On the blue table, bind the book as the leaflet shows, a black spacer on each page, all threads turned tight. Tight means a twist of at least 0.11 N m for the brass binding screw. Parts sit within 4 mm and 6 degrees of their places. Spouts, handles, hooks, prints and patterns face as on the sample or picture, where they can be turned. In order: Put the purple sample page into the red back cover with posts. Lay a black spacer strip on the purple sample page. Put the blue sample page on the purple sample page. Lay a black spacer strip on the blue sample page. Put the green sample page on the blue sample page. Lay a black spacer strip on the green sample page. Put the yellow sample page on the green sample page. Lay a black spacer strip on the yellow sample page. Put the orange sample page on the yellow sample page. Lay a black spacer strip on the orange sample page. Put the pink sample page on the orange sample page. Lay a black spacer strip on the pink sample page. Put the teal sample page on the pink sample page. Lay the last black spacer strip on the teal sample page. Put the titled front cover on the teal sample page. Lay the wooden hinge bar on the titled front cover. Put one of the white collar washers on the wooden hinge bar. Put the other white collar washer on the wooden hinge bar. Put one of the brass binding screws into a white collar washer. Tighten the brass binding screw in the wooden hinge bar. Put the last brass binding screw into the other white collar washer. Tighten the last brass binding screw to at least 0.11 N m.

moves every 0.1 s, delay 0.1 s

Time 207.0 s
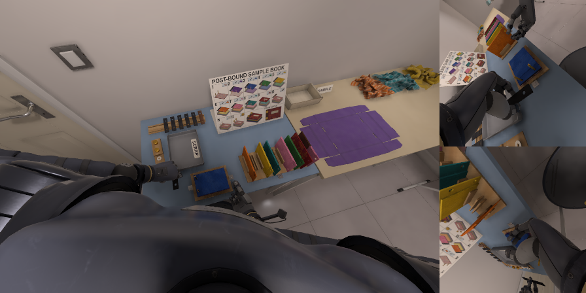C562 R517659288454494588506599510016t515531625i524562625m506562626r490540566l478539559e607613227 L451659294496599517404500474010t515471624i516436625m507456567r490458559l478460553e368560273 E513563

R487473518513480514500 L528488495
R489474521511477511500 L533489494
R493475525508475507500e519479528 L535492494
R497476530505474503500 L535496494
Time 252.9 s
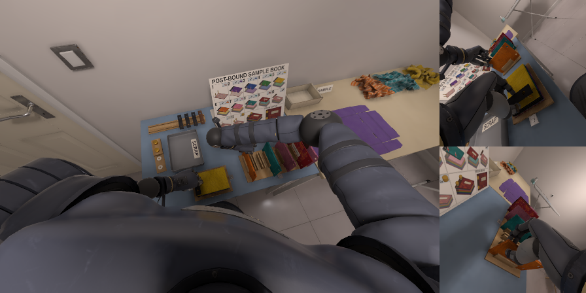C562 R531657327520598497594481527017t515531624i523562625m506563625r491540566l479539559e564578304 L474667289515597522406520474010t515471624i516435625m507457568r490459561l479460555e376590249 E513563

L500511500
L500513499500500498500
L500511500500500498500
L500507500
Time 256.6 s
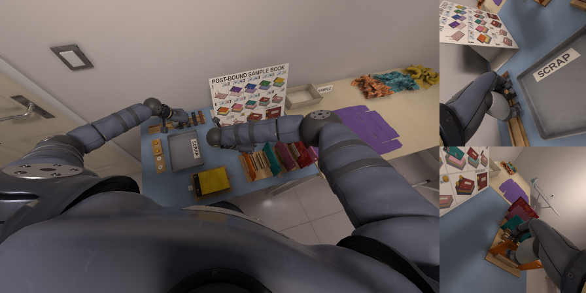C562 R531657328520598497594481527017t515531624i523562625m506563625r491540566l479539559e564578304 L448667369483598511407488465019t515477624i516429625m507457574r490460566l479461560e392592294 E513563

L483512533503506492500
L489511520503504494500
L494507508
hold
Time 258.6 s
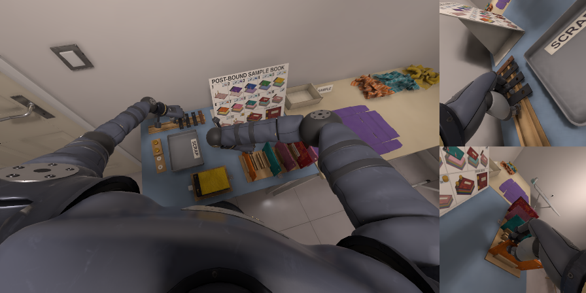C562 R531657328520598497594481527000t515540624i524555625m504555625r491540563l479539557e564578304 L441679384495598517404500472013t515473624i515432625m506457573r490460566l479461559e405600302 E513563

Lt500504501i500499500m500500501r500500501l500500501
Rm502484492 Lr500500502
Lt500506500
Lt500505500i500498500
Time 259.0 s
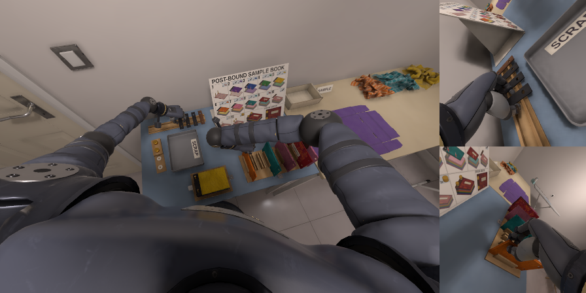C562 R531657328520598497594481527000t515540624i524555625m505555625r491540563l479538555e564578304 L441679384495598517404500472013t515473624i515432625m506457573r490460566l478461559e405600302 E513563

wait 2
Li499499501
Lt500501501
hold
Lt500499500
Lt501498500
R500498500 Lt500494500i500505500
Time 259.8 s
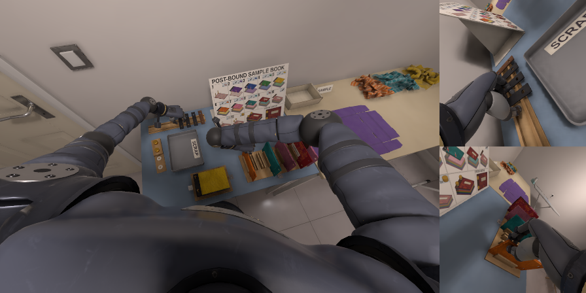C562 R531657328520598497594481527000t515540624i524555625m507555625r491540563l479538555e564578304 L441679384495598517404500472018t515477625i515431626m506457574r490460566l478461559e405600302 E513563

R500486500e508500499 Li500506500
R500472501e512495500 Lt500494500i501507500
R500458500e510476507 Lt500494500i501508500
R500450500500500501500e506456513 Lt500499499i500505499
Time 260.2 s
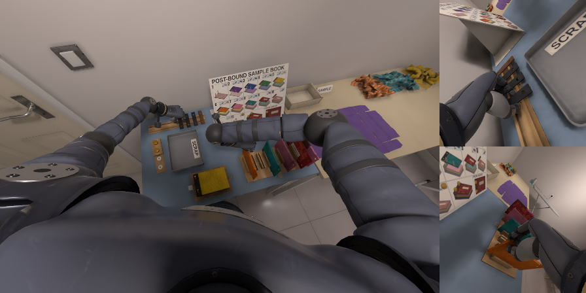C562 R531649328520598497595481527000t515540624i525555625m507555625r491540563l479538555e567577304 L441679384496598517404500472011t515471625i515434626m506457574r490460566l478461559e405600302 E513563

R500450501499501503500e508447512 Lt500495498i501508497m500500499r500500499l500500499
R501456501498503507500e510446508 Lt501493498i502508497m500500497r500500497l501500497
R504472500496506515500e525463500 Lt501492498i501508498
R507488498494507522500e542486491 L500499499m500500497r500500497l501499497
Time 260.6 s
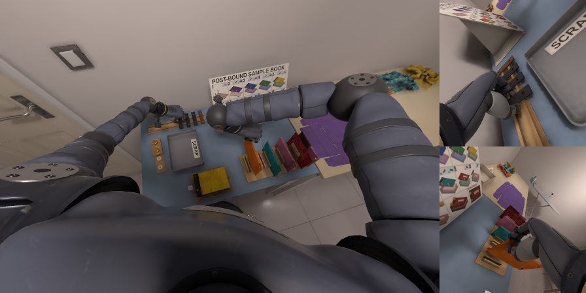C562 R531629328512599495596489525000t515540624i525555625m507555625r491540563l479538555e571556309 L441678384496598517404501472010t515471624i515437626m506457572r490460564l479461557e406600302 E513563

R509497498494507525500e548504485 L500489497m500500497r500500497
R508501498495507526500e548509481 L502477494m500500497l500499498
R505504496496507526500e546511478 L503473479501500500500t501495499i501506498r500499498
R503504495497507526500e545519473 L505477462502500499500m500499499
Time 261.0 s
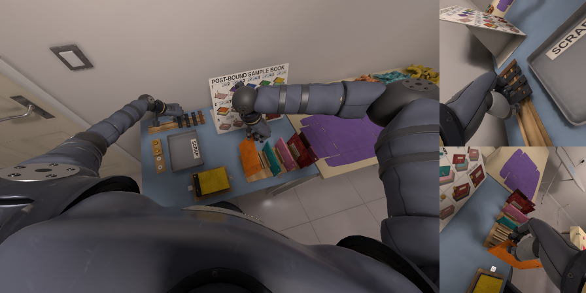C562 R532628326474596488595527513000t515540624i525555625m507555626r491540563l479538555e589555303 L441672382495598517404500472010t515471624i515437626m507457568r490460561l479460555e401598299 E513563

R502504494498507527500 L506485450507502497500
R503504494499507527500 L506492447513504496500t500494499i501506499r500499500
R503505494499506527500 L507497446513504496500
R503506493500506527500 L508498446511503496500
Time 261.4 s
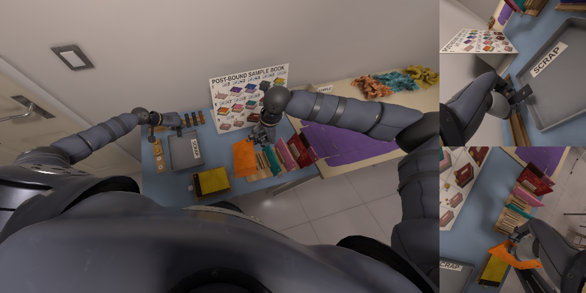C562 R532630324438578489578562503000t515540624i525555625m507555626r491540563l479538555e608563291 L444667361499595530403507476011t515472625i515436626m507456568r490459560l479460554e385592284 E513563

R503507493501507526500 L507499446508502497500t501493498i501507498
R503507492502507526500 L506499446506502498500t501492498i501508498m500500499
R503508490503507526500 L507498446503501498500t501493498r500500499
R504510488504508526500 L508497446t500494499i500506499
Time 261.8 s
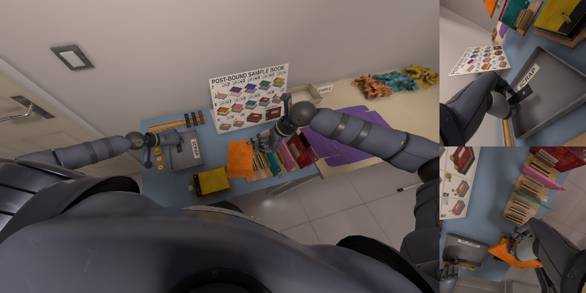C562 R532631321412548498548588498000t515540624i525555625m507555626r491540563l479538555e621572274 L447666338504591540403513480010t515471624i515437626m507456567r490459560l479460554e374582272 E513563

R505514486504510526500 L508495446498500500500
R504517483505512525500e513516455 L505494446496500502500m500500501r500500501
R502521479506514523500 L503492448492499503500
R500524476507516521500 L503491451488497504500
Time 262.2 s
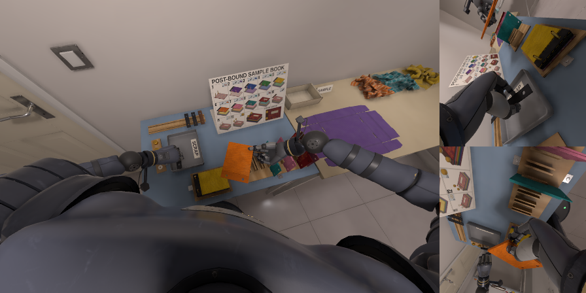C562 R533636316402512515512599500000t515540624i525555625m507555626r491540563l479538555e628579254 L450663315503593537403512479010t515471625i515436626m507456567r490459560l479460554e371580255 E513563

R496529471507519518500 L503490460485497505500i501507498
R491532466506521515500e492527455 L502491468485497505500t501493499i501508498r499500499
R482532462504524510500 L501495474491498503500m500500499
R475528462502527505500e487522486 L500499478t501494499i501506499
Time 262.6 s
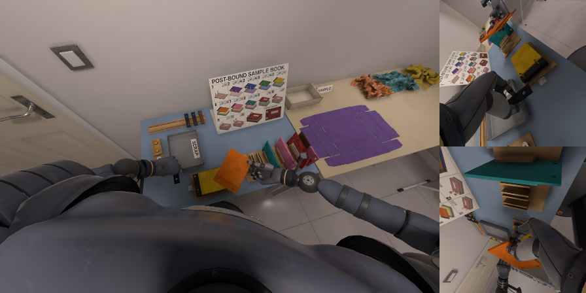C562 R531648304410486542489599509000t515540624i525555625m507555625r491540563l479538555e627589235 L451659298496598518403501474010t515472625i515437626m507456568r490459560l479460554e371579244 E513563

R469517465500526501500 L499500487499500500500i501506498
R468512470497525496500 Lm500500501
R468505478495525493500 Lr500500501
R468499483492524491500
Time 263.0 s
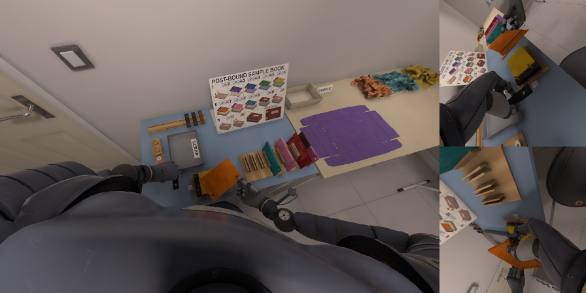C562 R519655291432487572494599512000t515540624i525555625m507555625r491540563l479538555e621600234 L451659294496599517404500473010t515472625i515437626m507456567r490459560l479460554e371577240 E513563

R471492490490523489500
R475489495489522488500
R483491499491518490500
R491496501493513492500
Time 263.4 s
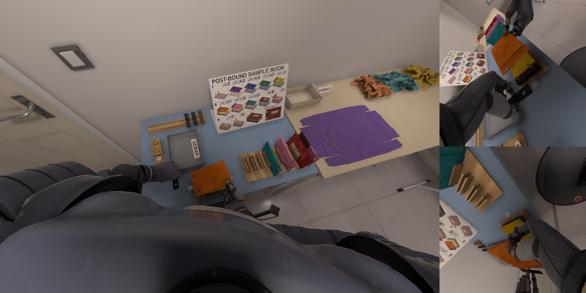C562 R508653287458508590511599496000t515540624i525554625m507555626r491540563l479538555e602617234 L451659294496599517404500474010t515472625i515437626m507456568r490459560l479460554e371577240 E513563

R497500503496508495500
R500500502
hold
R500499500500500501500
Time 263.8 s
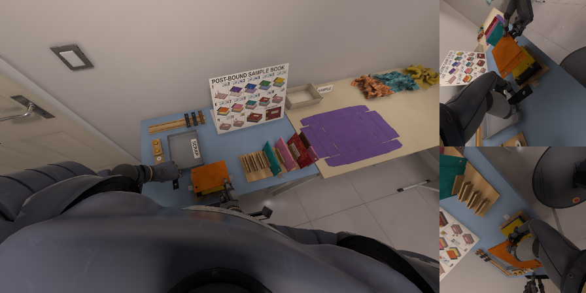C562 R507652287468515593517598490000t515540624i525554625m507555626r491540563l479538555e592622233 L451659294496599517404500474010t515472625i515437626m507456568r490459560l479460554e371577240 E513563

hold
R500500500
R501507501500499501500
R501515500501498502500
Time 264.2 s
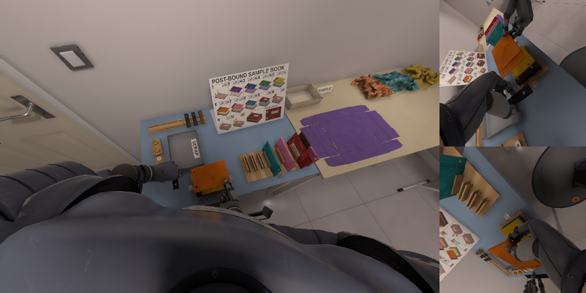C562 R507653287467515593516598490000t515540624i525554625m507555625r491540563l479538555e592622233 L451660294496599517404500474010t515472625i515437626m507456568r490459560l479460554e371577240 E513563

R501518500501498502500e505497502
R501517499500498502500
R501513501
R500510500
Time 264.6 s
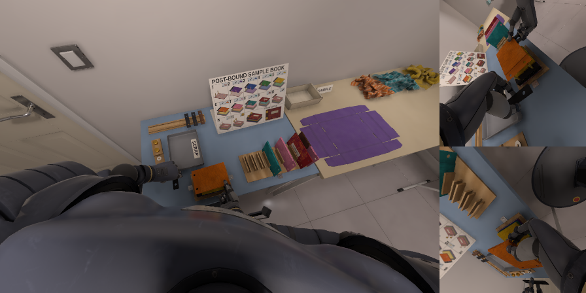C562 R507660288464513592514599491000t515540624i525554625m507555626r491540563l479538555e594621233 L451660294496599517404500474010t515472625i515437626m507456568r490459560l479460554e371577240 E513563

R499505500
R500502500
hold
hold
R500501499
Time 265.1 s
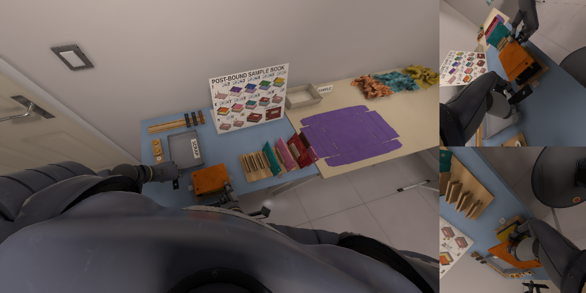C562 R507662288464513592514599491000t515540624i525554625m507555626r491540563l479538555e594621233 L451660294496599517404500474010t515472625i515437626m507456568r490459560l479460554e371577240 E513563

R499502499500500499500
R499503499
R500503500
R501502500
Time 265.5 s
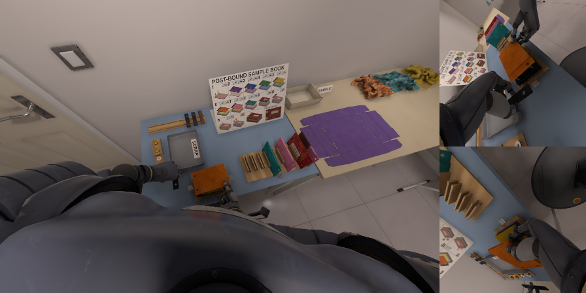C562 R507663287464514592515599491000t515540624i525554625m507555626r491540563l479538555e593621233 L451660294496599517404500474010t515472625i515437626m507456568r490459560l479460554e371577240 E513563

R502502500
R501504500500500498500
R499505500499500496500
R498505500498500495500
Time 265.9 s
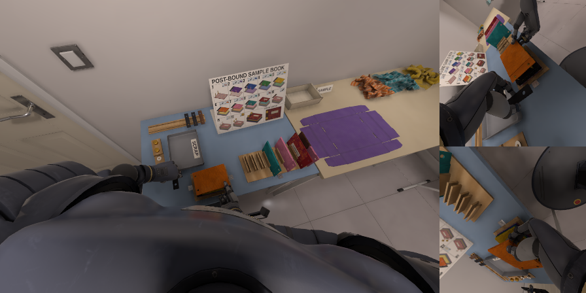C562 R507665287465515592517598491000t515540624i525554625m507555625r491540563l479538555e593621233 L451660294496599517404500474010t515472625i515437626m507456568r490459560l479460554e371577240 E513563

R499505501498501496500
R499503501
R500501500500500499500
hold
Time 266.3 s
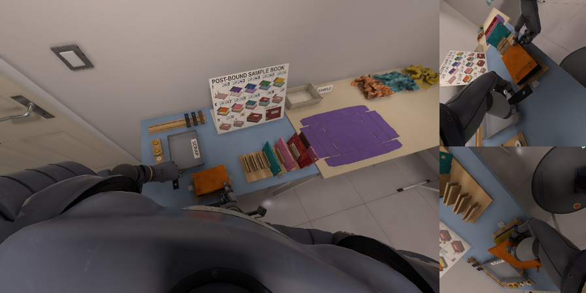C562 R507666288466518592521597489000t515540624i525554625m507555625r491540563l479538555e591623233 L451660294496599517404500474010t515472625i515437626m507456568r490459560l479460554e371577240 E513563

hold
Rt503524490i497489496m499488494
Rt501508497i499496499m500496498
Rt500499500i500501500m500501500
Rt500498500i500502500m499502500
